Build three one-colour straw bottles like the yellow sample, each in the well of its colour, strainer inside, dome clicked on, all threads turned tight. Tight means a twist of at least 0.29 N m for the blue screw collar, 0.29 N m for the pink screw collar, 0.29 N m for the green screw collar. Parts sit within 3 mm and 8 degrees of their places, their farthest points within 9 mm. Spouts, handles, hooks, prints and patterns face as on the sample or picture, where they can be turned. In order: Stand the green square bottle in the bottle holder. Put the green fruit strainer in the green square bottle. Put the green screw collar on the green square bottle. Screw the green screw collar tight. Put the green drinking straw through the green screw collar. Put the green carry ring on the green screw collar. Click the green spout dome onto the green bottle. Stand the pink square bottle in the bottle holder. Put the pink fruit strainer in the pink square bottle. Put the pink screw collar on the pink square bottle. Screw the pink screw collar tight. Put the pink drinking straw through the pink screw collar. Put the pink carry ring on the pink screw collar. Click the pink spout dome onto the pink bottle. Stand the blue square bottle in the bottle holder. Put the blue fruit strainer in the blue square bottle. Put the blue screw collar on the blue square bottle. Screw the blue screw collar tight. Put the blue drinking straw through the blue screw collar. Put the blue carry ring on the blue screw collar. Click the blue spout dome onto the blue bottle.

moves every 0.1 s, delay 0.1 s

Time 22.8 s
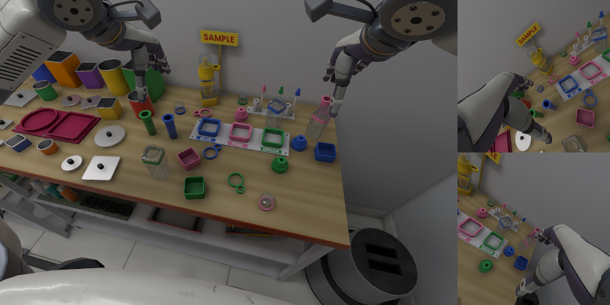C552 R552563340500600500523500597096t515488623i521606624m504606625r487607622l472604602e619538281 L457567356500600500478500403096t515512623i521394624m504394625r487393622l472396602e383559306

hold
B500505500
B500518500
B500534500
B500544501
B500545501
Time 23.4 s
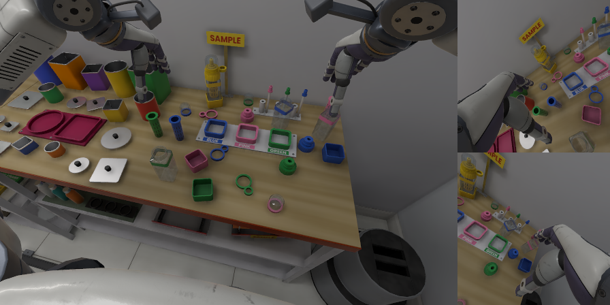C552 R552563340499600500523500597096t515488623i521606624m504606625r487607622l472604602e620538280 L457567356500600500478500403096t515512623i521394624m504394625r487393622l472396602e384559306

B500536500
B500521500
hold
hold
hold
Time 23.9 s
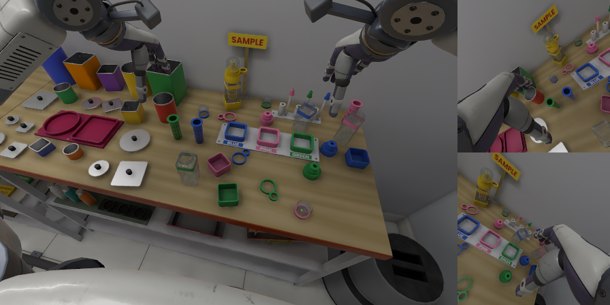C552 R552562340500600500523500597096t515488623i521606624m504606625r487607622l472604602e619538281 L457567356500600500478500403096t515512623i521394624m504394625r487393622l472396602e383559306

hold
hold
hold
hold
hold
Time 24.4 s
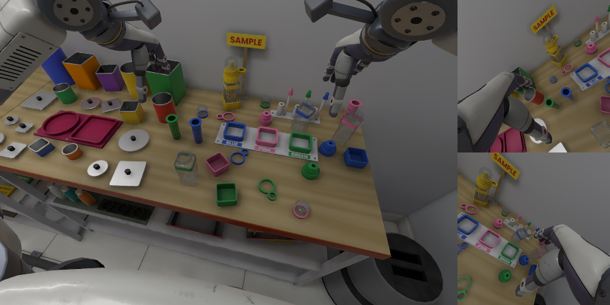C552 R552562340500600500523500597096t515488623i521606624m504606625r487607622l472604602e619538281 L457567356500600500478500403096t515512623i521394624m504394625r487393622l472396602e384559306

hold
R498501499499500501500
R497504498498501503500
R497507496496501506500
R496509495495501509500
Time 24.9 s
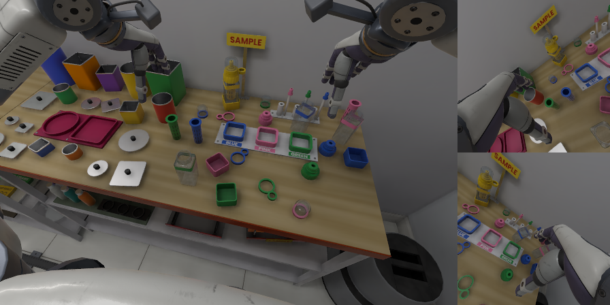C552 R552564339497600498523503597096t515488623i521606624m504606625r487607622l472604602e619539281 L457567356500600500478500403096t515512623i521394624m504394625r487393622l472396602e383559306

R494510493493502511500e505508496
R491512491491503513500e506508495
R489512489489504516500e506508494
R488512487488505518500e507511493
R487511485486507521500e508514492
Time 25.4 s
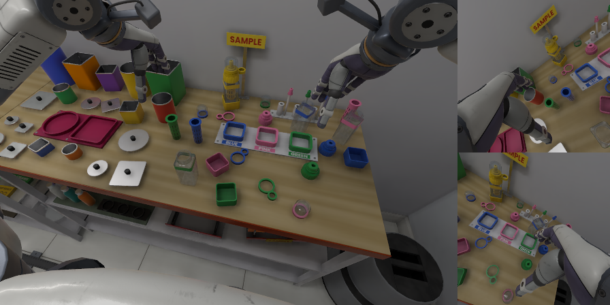C552 R546569334474595484525523594096t515488623i521606624m504606625r487607622l472604602e621542279 L457567356500600500478500403096t515512623i521394624m504394625r487393622l472396602e383559306

R486509484484508523500e507515492
R485507482482509524500e507516491
R484503482480510526500e509516489
R484498482478512527500
R485493484476514529500
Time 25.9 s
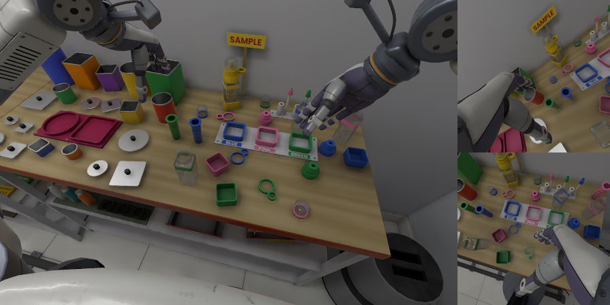C552 R537571325435568465521560577096t515488623i521606624m504606625r487607622l472604602e625550274 L457567356500600500478500403096t515512623i521394624m504394625r487393622l472396602e383559306

R487488485473515530500
R491484489471516531500e510517481
R494478493468517532500
R498472498466519532500
R503468503463519533500
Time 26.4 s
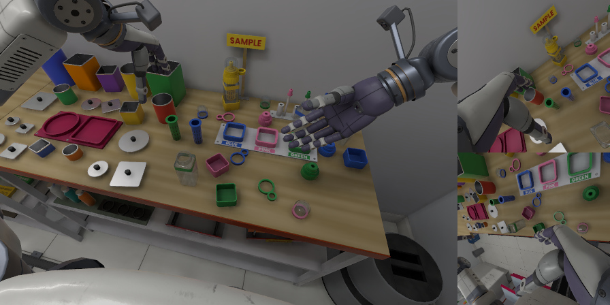C552 R530561319404505471494594533096t515488623i521606624m504606625r487607622l472604602e630560266 L457568356500600500478500403096t515512623i521394624m504394625r487393622l472396602e383559306

R508464511461520533500e509511479
R511461518458520534500e509506480
R514458525455521535500e506503485
R515456531452521536500e505501488
R513458534451519536500e504494493
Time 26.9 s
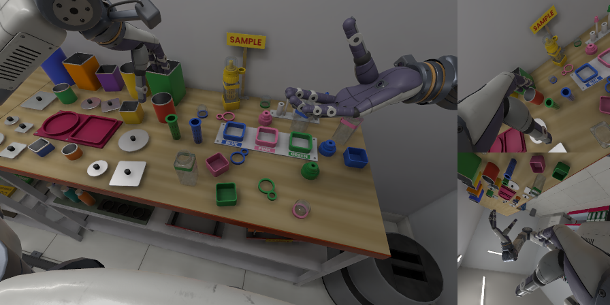C552 R536539330420447526441577477096t515488623i521606624m504606625r487607622l472604602e634565257 L457567356500600500478500403096t515512623i521394624m504394625r487393622l472396602e383559306

R510464533452517534500
R506472530454514531500
R503479526455512529500
R500486522457511528500
R499493518458510527500
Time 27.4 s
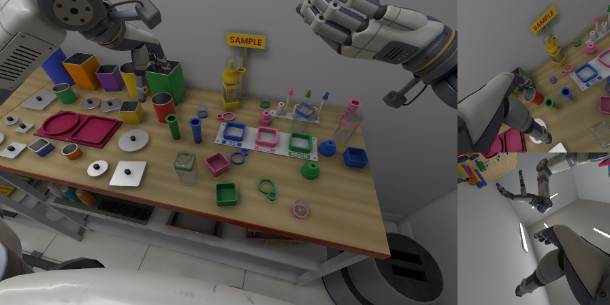C552 R542524348464463586407503462096t515488623i521606624m504606625r487607622l472604602e635560256 L457567356500600500478500403096t515512623i521394624m504394625r487393622l472396602e383559306

R499501514459510526500
R501507511459511526500
R502513507460513525500e499482506
R504518505462514524500e497482506 Le499497499
R505521504463516523500e497484507
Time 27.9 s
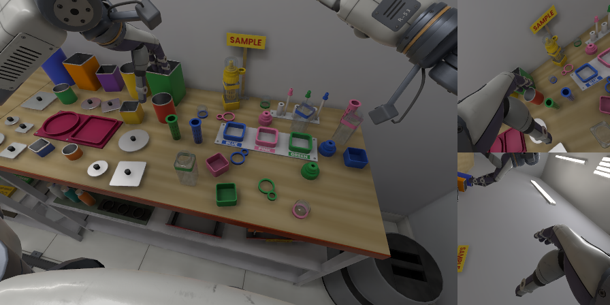C552 R543529354487522597416446501096t515488623i521606624m504606625r487607622l472604602e634551259 L457567356500600500478500403096t515512623i521394624m504394625r487393622l472396602e383559306

R507524503465518522500e495485509
R508524501467519520500e494485510
R508525500470520518500e493488512
R508524499472520516500e492491514
R508523498474520514500e491493515
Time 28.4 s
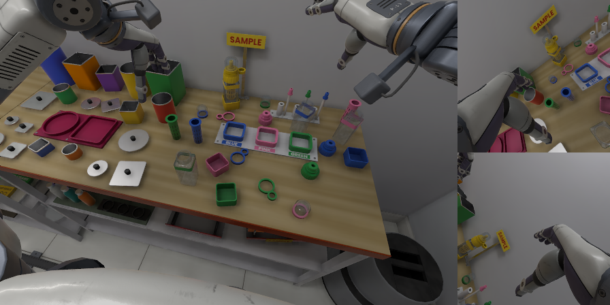C552 R547543354498570571449438560096t515488623i521606624m504606625r487607622l472604602e631544264 L457567356500600500478500403096t515512623i521394624m504394625r487393622l472396602e383558306

R508521496476520512500
R506520495478520510500
R505518493479519509500
R504517492481518507500e489497516
R503514491483516505500e490500515
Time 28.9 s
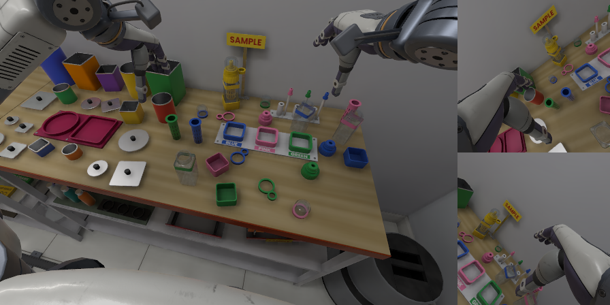C552 R551555350500593537487463592096t515488623i521606624m504606625r487607622l472604602e627540271 L457567356500600500478500403096t515512623i521394624m504394625r487393622l472396602e383558306

R502512490484514504500e489501515
R502510490485513503500
R501509490487512502500
R501507490489510501500
R501505491491508500500e492500509
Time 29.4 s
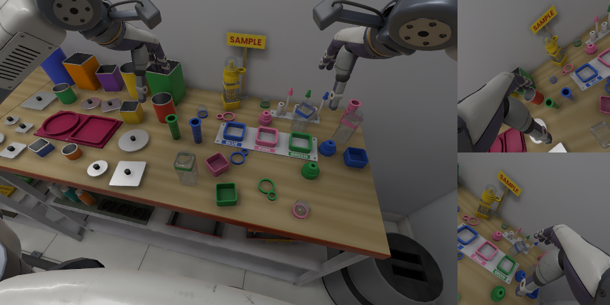C552 R552561344500599512512488599096t515488623i521606624m504606625r487607622l472604602e621540278 L457567356500600500478500403096t515512623i521394624m504394625r487393622l472396602e383558306

R501504492492507500500e494503508
R500503494494506500500
R500502496495504500500
R500501497497502500500
hold
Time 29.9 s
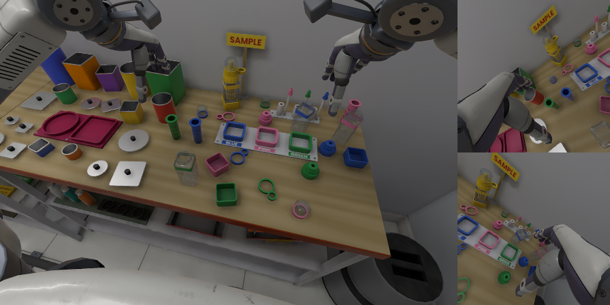C552 R552562341500600501522499598096t515488623i521606624m504606625r487607622l472604602e619540281 L457567356500600500478500403096t515512623i521394624m504394625r487393622l472396602e383558306

hold
R500500500
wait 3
Ri501500500r500492501l500498501
Ri502500500m501500500r500462496l502480507
Ri502500500m502500500r502437471l505449498
Rm502500500r502448450l507439471
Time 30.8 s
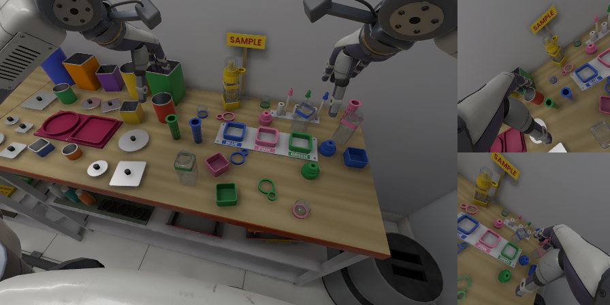C552 R552562340500600500522500598096t515488623i523605624m505606625r487579621l473591608e618540282 L457567356500600500478500403096t515512623i521394624m504394625r487393622l472396602e383558306

Rr502475452l505460452
Rr501496474l502487463
Rl500501485
Rl501500497
R494502499500499500500t500511501i500485501m500488500r500500499l500501497
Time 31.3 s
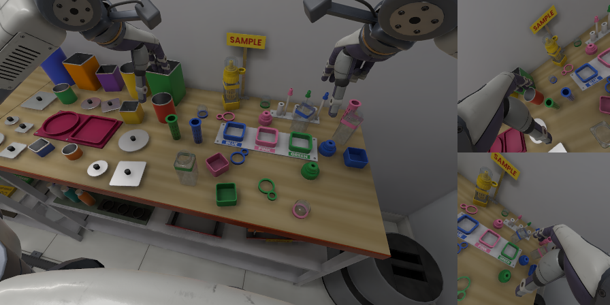C552 R552562340500600500522500598096t515488623i523606624m506606625r490540567l479539562e618540282 L457567356500600500478500403096t515512623i521394624m504394625r487393622l472396602e383558306

R482506498500496500500t500512501
R468511496500493500500t500514501i501488500m500488500
R457515495500490500500t500512500i501489500m500488500
R452517495500489500500t500512500i500495500m500488500
R451518495500488500500t500505500i500495500m500490500
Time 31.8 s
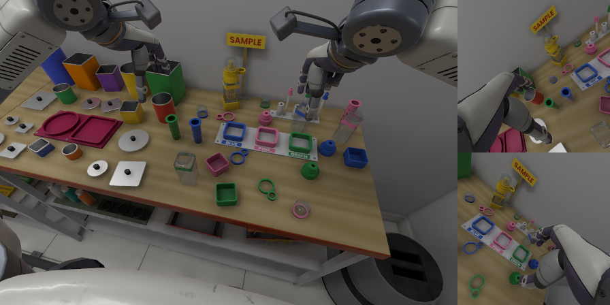C552 R538567338500600500511500599066t515506625i524585626m506588625r490540567l478539560e613541287 L457567356500600500478500403096t515512623i521394624m504394625r487393622l472396602e383558306

R450518494500488500500t500504500i500496500
R450517494500488500500t500503500i500498500m500499500e470503521
R450517494500488500500t501518498i499492499m500493498r500501498l501500498
R450517494500488501500t500504500i500497500m500497500r500500499l501500500
R450518494500488501500t500497500i500501500m500501500
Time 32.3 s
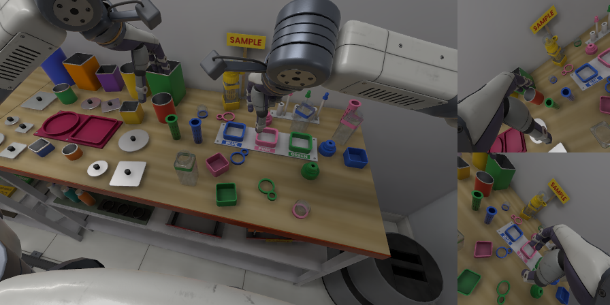C552 R513576335501600500490500599043t516520624i523578625m506578624r490540565l479540559e598544298 L457567356500600500478500403096t515512623i521394624m504394625r487393622l472396602e383558306

R451518494500488501500r500500501
R451519494500488500500t500496500i500502500
R451519494500488500500
R451520494500488500500e464509511
R452522494500488501500e466509508
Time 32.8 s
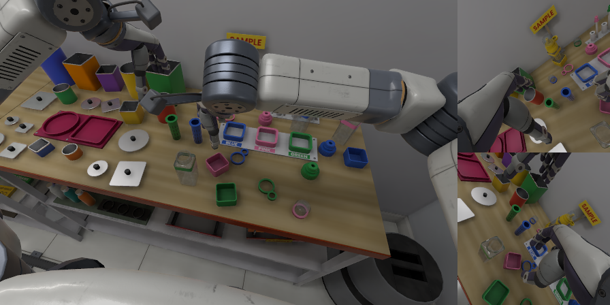C552 R487586332501600500469501595053t515513624i524581625m506581625r490540566l479540560e580549306 L457567356500600500478500403096t515512623i521394624m504394625r487393622l472396602e383558306

R459523495500489501500e471504506
R470521496500491500500e479500504
R483515498501494500500e488496502
R493507499e497497500
R499502500e501498500
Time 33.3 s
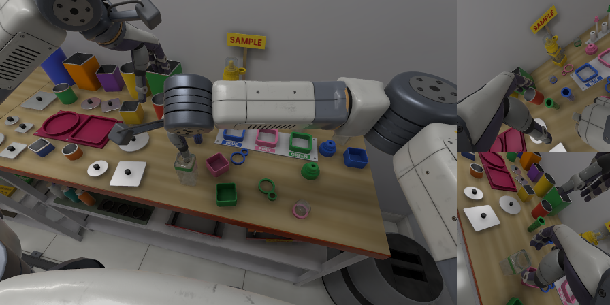C552 R471596330501600500455500589053t515513624i524581625m506581625r490540566l479540560e566551309 L457567356500600500478500403096t515512623i521394624m504394625r487393622l472396602e383558306

Re500500500
hold
R500502500t500506500i500495500m500495500
R500510501
R499519502499500501500i500495500m500495500
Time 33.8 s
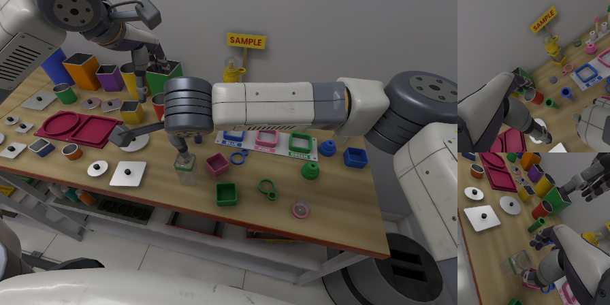C552 R471596330500600500455500589047t515516624i524578625m506578625r490540566l479540560e566550309 L457567356500600500478500403096t515512623i521394624m504394625r487393622l472396602e383558306

R500520502t500504500i500495500m500496500
R500514501t500504500i500495500m500496500
R500507500i500495500m500496500
Rt500504500i500495500m500496500
Rt500499500i500495500m500496500
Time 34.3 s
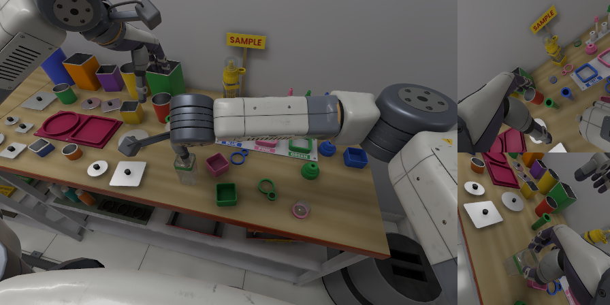C552 R471603331499600499455500589035t515521624i524571625m506572625r490540566l479540560e566555309 L457567356500600500478500403096t515512623i521394624m504394625r487393622l472396602e383558306

Rt500509498i500496499m500497499r500500499l500500499
Rt501521495i499492498m500493498r500500497l500500497
Rt503530491i498489497m500489496
Ri498488497r500500497l501500497
Rt503528491i498486496m500486495r500500497
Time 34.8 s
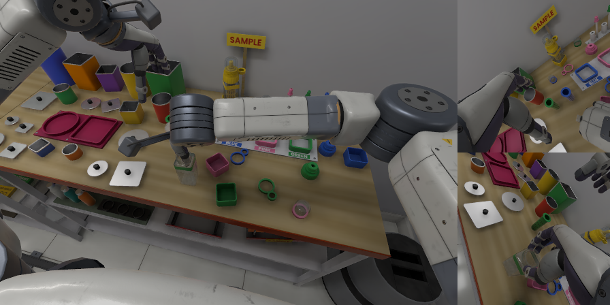C552 R471603331500600499455500589031t515524624i524569625m506571625r490540563l479540557e566555309 L457567356500600500478500403096t515512623i521394624m504394625r487393622l472396602e383558306

Ri498485496r500500497l501500498
R501494500r500500497l500500498
R501483499500499500500
R508474496500496500500r500501497l500500498e510483499
R519470489500493500500 Le501502501
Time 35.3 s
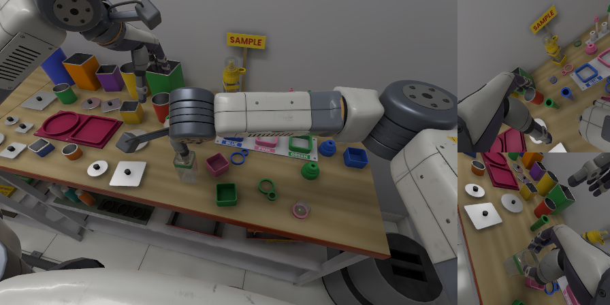C552 R471599330499600499454500589031t515524624i524569625m506570625r490540559l479540554e567554309 L457567356500600500478500403096t515512623i521394624m504394625r487393622l472396602e383558306

R530474483500490500500
R538481479500489500500r499501498l500501499
R541489479500490500500e545496486
R542496477499490500500e548498482
R535502479499491500500r500502499l500501499
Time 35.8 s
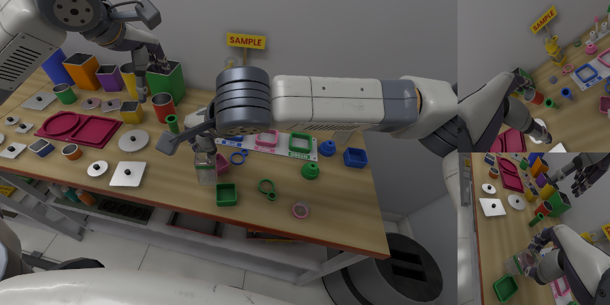C552 R488590321499600500440500580031t515524624i524569625m506570625r490541557l478541552e584549305 L457567356500600500478500403096t515512623i521394624m504394625r487393622l472396602e383559306

R526509485499492499500
R515510492500495499500
R506507497
hold
R499500500499500500500
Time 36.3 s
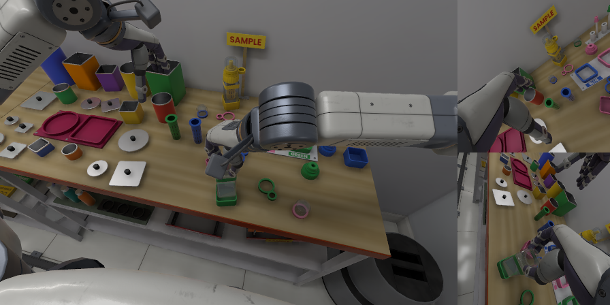C552 R498592316500600500432500574031t515524624i524569625m506570625r490543556l478542551e598550299 L457567356500600500478500403096t515512623i521394624m504394625r487393622l472396602e383559306

hold
hold
R500504500500502500500
R501508499501504501500
R501509499
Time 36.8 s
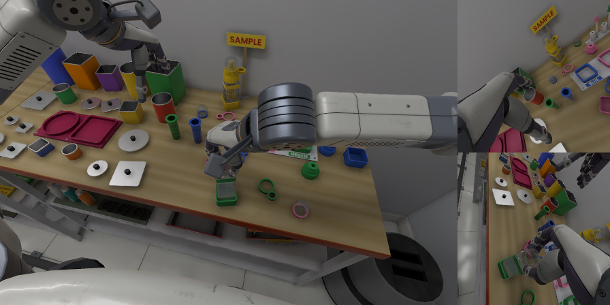C552 R498593316500600499434501575031t515524624i524569625m506570625r490543556l478542551e598551299 L457567356500600500478500403096t515512623i521394624m504394625r487393622l472396602e383559306

R501507500
R500504500
hold
hold
R500508500
R500515500
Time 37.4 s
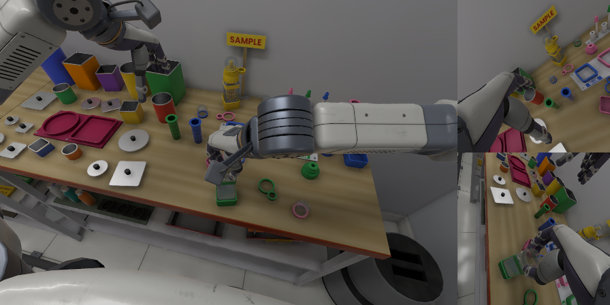C552 R498596316499600500435500576031t515524624i524569625m506570625r490543556l478542551e598553299 L457567356500600500478500403096t515512623i521394624m504394625r487393622l472396602e383559306

R500522500
R500524500
R500522500
R501517500
R501513500499500499500
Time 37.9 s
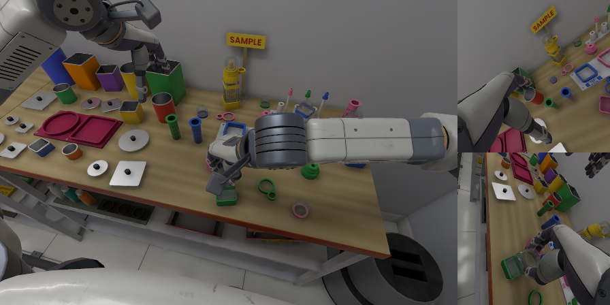C552 R498603316499600500435499576031t515523624i523569625m506570625r490543556l478542551e598558298 L457567356500600500478500403096t515512623i521394624m504394625r487393622l472396602e383559306

hold
R501514500
hold
hold
hold
R502500500
